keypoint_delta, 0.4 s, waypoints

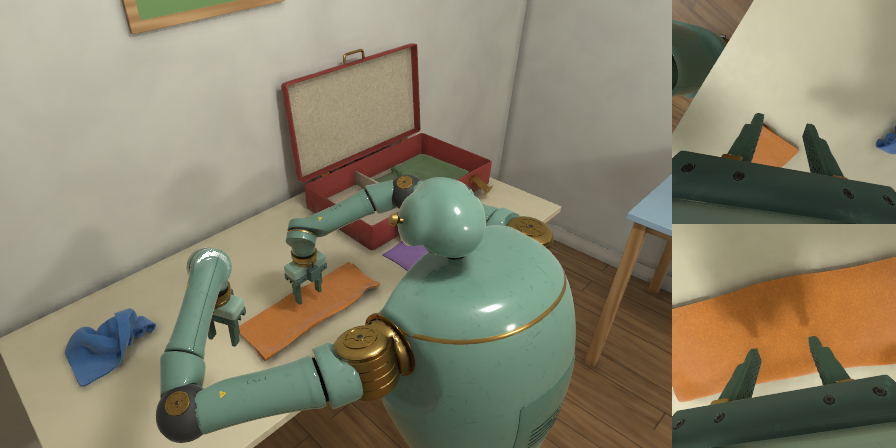R -118 978 1059, 1 100 0, 75 -1 66, 60. L -290 856 794, -3 100 3, -94 -4 35, 50. Base. Camera 1037, -2 57 82, 100 4 0

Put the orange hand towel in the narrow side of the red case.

R500536499499499501499499501 L500500500
